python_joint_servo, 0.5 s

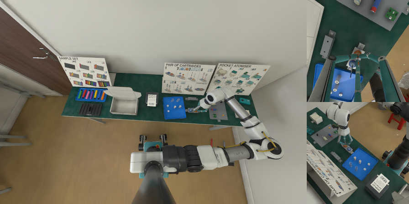R joints -15 94 22 114 -87 88 34, 412 -410 50, 0 0 -100, -99 16 0, 9, tips 0 -9 199, 7 6 199, -13 7 200. Torso joints 244. Base. Camera 152 -12 941, 36 0 -93, -2 -100 -1
arm.servo_j([-0.265, 1.643, 0.392, 1.982, -1.522, 1.539, 0.594])
arm.gripper.move(0.009)
arm.move_thumb(0.000, -0.009, 0.199)
arm.move_index(0.007, 0.006, 0.199)
arm.move_middle(-0.013, 0.007, 0.200)
torso.move(0.244)
base.move(0.000, 0.000, 0.000)

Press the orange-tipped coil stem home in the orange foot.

arm.servo_j([-0.179, 1.672, 0.438, 1.964, -1.443, 1.651, 0.591])
arm.gripper.move(0.015)
arm.move_thumb(0.000, -0.014, 0.200)
arm.move_index(0.011, 0.008, 0.199)
arm.move_middle(-0.012, 0.007, 0.200)
